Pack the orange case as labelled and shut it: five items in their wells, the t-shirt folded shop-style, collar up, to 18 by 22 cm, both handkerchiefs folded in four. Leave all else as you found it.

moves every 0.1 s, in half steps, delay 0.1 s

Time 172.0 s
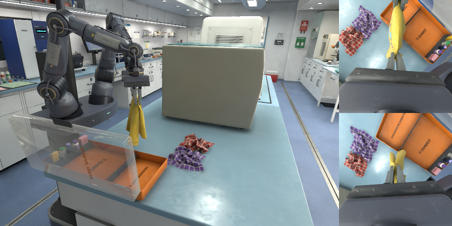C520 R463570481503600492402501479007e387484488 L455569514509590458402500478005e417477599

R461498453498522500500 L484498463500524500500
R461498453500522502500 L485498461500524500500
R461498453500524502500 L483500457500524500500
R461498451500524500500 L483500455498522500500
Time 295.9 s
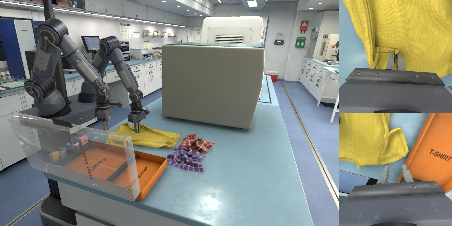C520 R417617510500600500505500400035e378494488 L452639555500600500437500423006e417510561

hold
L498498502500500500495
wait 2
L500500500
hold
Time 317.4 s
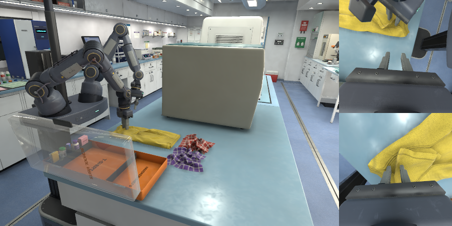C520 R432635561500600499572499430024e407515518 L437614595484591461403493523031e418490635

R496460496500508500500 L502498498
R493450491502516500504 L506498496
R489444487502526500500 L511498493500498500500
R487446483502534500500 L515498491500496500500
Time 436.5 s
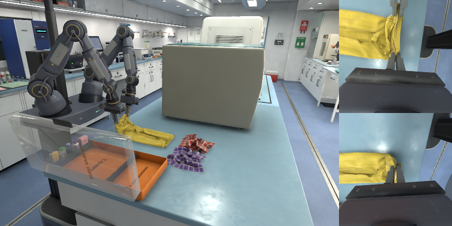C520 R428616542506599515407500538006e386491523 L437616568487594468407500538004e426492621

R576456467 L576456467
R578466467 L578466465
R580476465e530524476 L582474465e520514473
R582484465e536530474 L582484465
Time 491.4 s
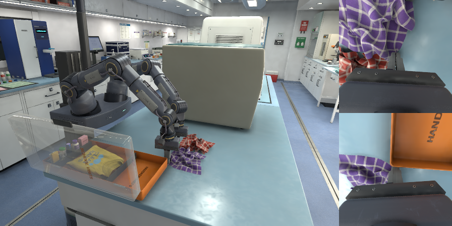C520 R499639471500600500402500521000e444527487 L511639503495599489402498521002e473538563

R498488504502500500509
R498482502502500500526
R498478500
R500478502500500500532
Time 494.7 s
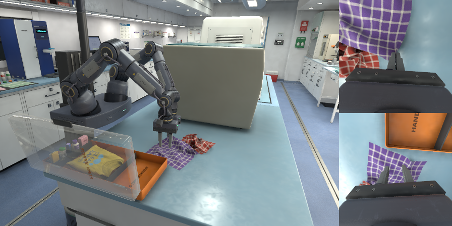C520 R496621479500600499403500522036e437511493 L502633531495599489417502556002e476516581

R460500523500510500500
R452502527500514500497
R448508529500518500500 L498498502498500498500
R448512529500520500500
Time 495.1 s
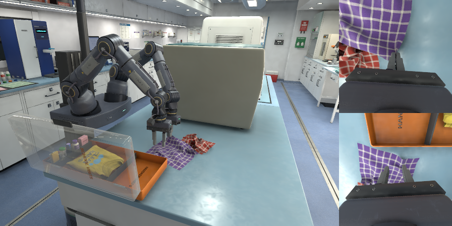C520 R486622484500600499405500532036e434506495 L502633531495599489417502556002e476516581

R450518529502522500500
R456524525502522500500
R465536520500514500500
R473546516
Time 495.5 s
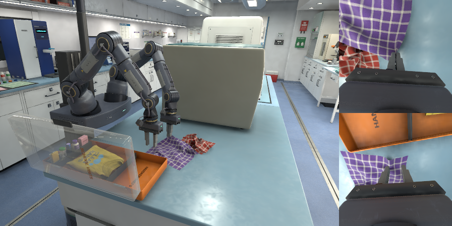C520 R476630490500600500411500546033e434504498 L501633531495599489417503556002e476516581

R481546513
R488540507
R494530504
R496520502
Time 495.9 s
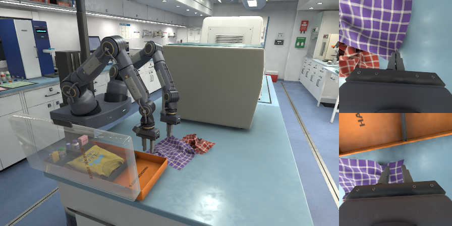C520 R474638491500600500411500546033e438509498 L502633531495599489417503556002e476516581

R498510502
hold
hold
hold
R502500500
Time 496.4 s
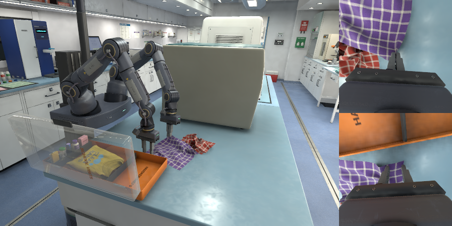C520 R474639491500600500411500546033e439510498 L501633531495599489417503556002e476516581

R504502498
hold
R500500502
hold
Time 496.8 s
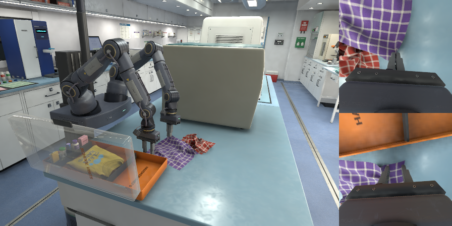C520 R475639491500600500411500546033e440511498 L502633531495599489417503556002e476516581

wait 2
R498500500
R498502500
R500504502
R498504502
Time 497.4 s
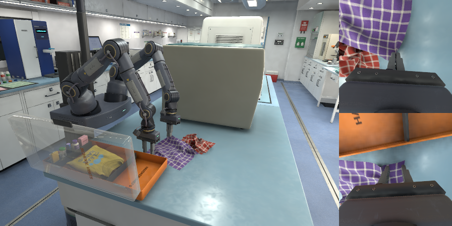C520 R475640491500600500411500546033e440511498 L501633531495599489417503556002e476516581

hold
R498504500500500500494
hold
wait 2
R498502502
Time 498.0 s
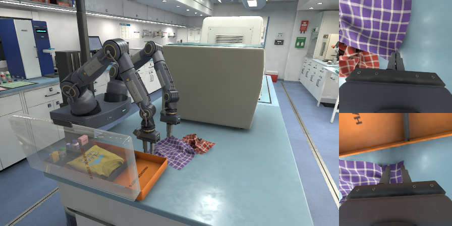C520 R475640491500600500411500546027e440511498 L502633531495599489417503556002e476516581

hold
R498504502500500500496
hold
R498504502500500500494
R498502502
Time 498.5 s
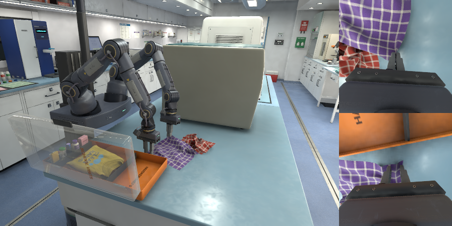C520 R475640491500600500411500546018e440511498 L501633531495599489417503556002e476516581

hold
R496504502
R496504502500500500496
hold
R498502500500500500496
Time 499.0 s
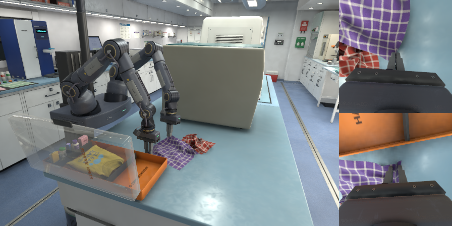C520 R475640491500600500411500546014e440511498 L501633531495599489417503556002e476516581

hold
R498504502500500500497
hold
R498504502500500500495
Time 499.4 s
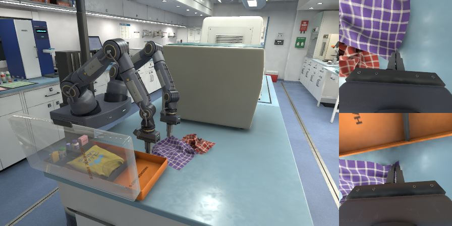C520 R475640491500600500411500546003e440511498 L501633531495599489417503556002e476516581

hold
hold
R498502502
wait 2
R496484502502500500500 L491490507502496500500
R494464504504500498500 L481478515504492500500
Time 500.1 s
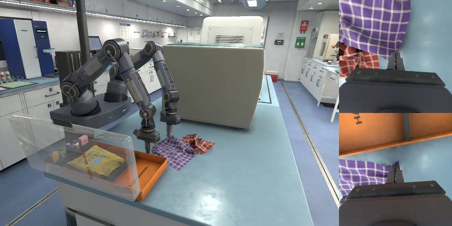C520 R475638491500600500411500546002e439510498 L501633531495599489417502555002e475515581

R489442507506500498500 L471462520506490500500
R487426511506500498500 L464452526506486498500
R487420513504498498500 L462444530506486498500
R487420515504496498500 L462438532504486500500
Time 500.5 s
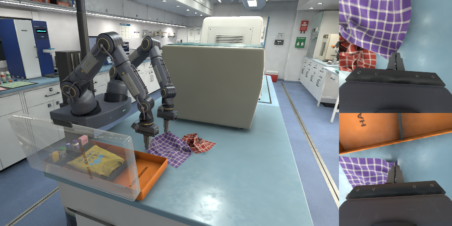C520 R473626493502600504411500546002e429499497 L495625535497600492412501548002e468504583

R489426515502494500500 L466434528502488502500
R487432515500492500500 L468434526502492502500
R481444519500490500500 L462442528502492500500
R469462520500492500500 L450458529502492500500
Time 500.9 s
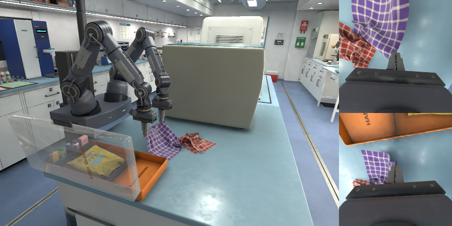C520 R471611496502600505409500541002e419491499 L488611541497600493409500541002e460493591

R454492523500494500500 L442490528e467474512
R442522524 L438522528500498500500e478488497
R440540526 L438538526e487498485
R438546526 L440544524e491504479
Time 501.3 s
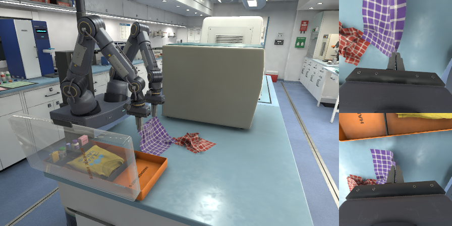C520 R460611501502600505407500538002e415488500 L475611547497600494408500538002e454489591

R440548524 L444548524e496510472
R444550522 L446552523e498516466
R455548521 L455548519e502518464
R465542516 L463542516e502520466
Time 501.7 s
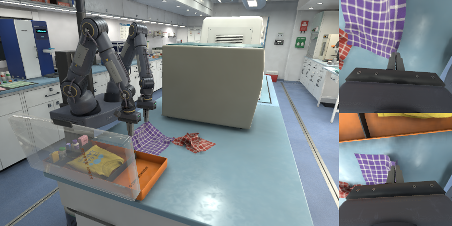C520 R448622506502600506407500538002e420491502 L464622552497600494408500538002e453492585

R473534512 L473534512e504518472
R479524509 L481526509e503516478
R490510503 L490510505e503508490
Le502502496
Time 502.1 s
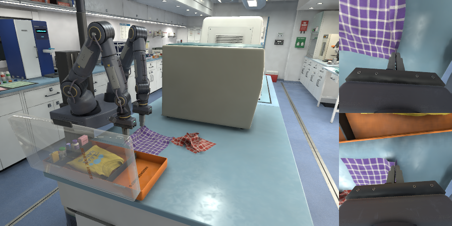C520 R443629508502600506407500538002e425494502 L459628554497600494408500538002e453495580

hold
R500500502
hold
hold
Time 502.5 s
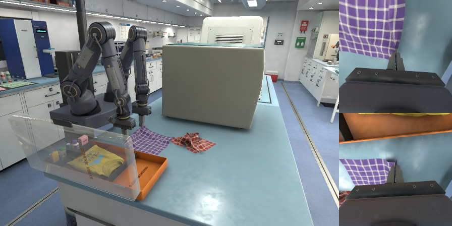C520 R443629508502600506407500538002e425494502 L459628554497600494408500538002e453495580

hold
R500500502
hold
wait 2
R490500503 L492502503
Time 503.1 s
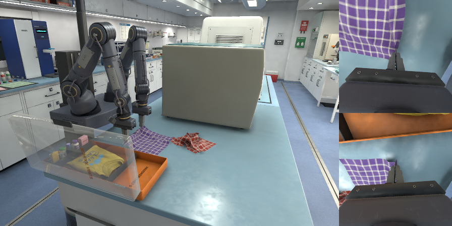C520 R443629508502600506407500538002e426494502 L459628554497600494408500538002e453495580

R482500505 L486504507
R476502506498500500500 L477506513
R469502508 L473506514
R467504508 L469506516
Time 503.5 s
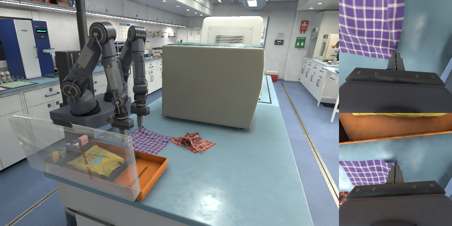C520 R438630509502600505407500538002e426494503 L454630556497600494408500538002e452495578

R469504508 L471506514
R476502506 L477504511
R484500505 L486502507
hold
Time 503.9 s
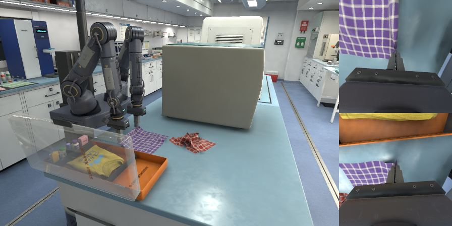C520 R434630510502600505407500538002e426494504 L450631558497600494408500538002e449495576

R496500502
hold
hold
R506486498 L506486498
R514472495 L516472495
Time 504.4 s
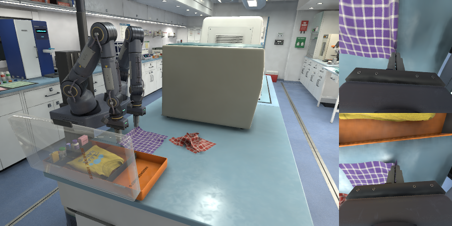C520 R434630510502600505407500538002e425493504 L450630558497600494408500538002e449494577

R525460492 L527460492500498500500
R533456490 L537456488
R541462487500500502500e467486490 L547464485500500502500
R547472483500500504500e483498483 L555474482500500504500e524500532
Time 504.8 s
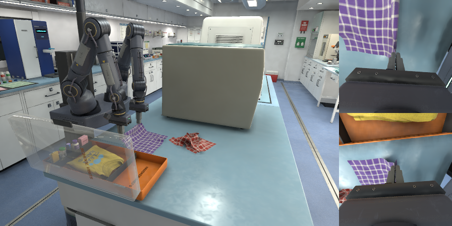C520 R440622508502600505407500538002e417488503 L457622556497600494407500538002e451490586

R549484481502500506500e501508482 L557482480502500506500
R549488481504500506500 L560486478504500506500
R547492483504500506500 L558494478504500506500
R547498483504500506500 L558498478504500506500
